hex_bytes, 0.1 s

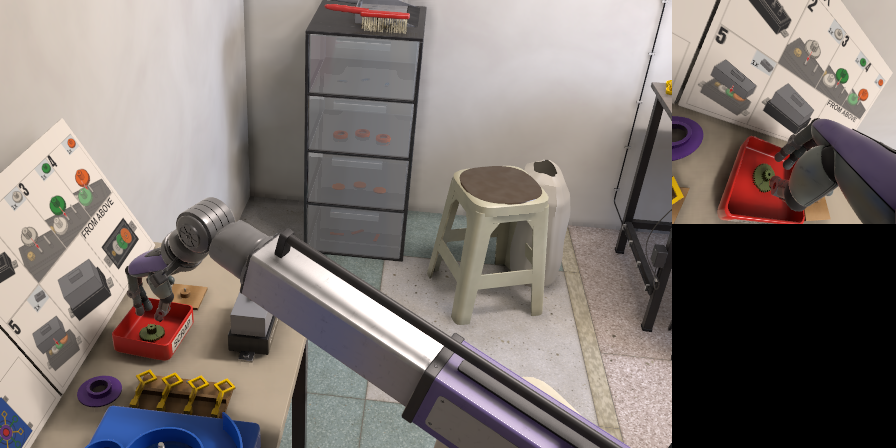R -280 771 976, -3 100 1, -84 -3 53, 18, tips 15 32 122, 24 65 123, 6 64 123, -8 31 76, -18 32 68. Base. Camera 827, 2 52 85, 100 -3 0

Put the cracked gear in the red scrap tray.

7FE7B770A7C87FB8009C98007D180080082C80080082F8007F680280C800800800800800800
